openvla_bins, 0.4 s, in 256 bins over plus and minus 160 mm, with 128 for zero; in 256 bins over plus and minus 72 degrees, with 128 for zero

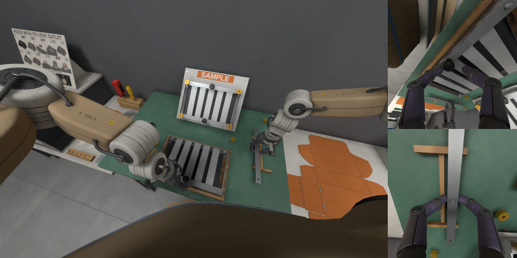R 318 110 643, 0 59 81, -97 -19 15, 19, tips 0 -17 147, 0 18 147. L -45 189 514, 28 45 85, -45 -72 53, 38, tips 0 28 146, 0 -27 147. Base. Camera 606, 0 -59 -81

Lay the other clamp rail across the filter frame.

127 123 122 128 128 128 0 128 156 108 128 85 93 77 91 155 123 96 95 54 128 127 128 128 128 128 128 128 128
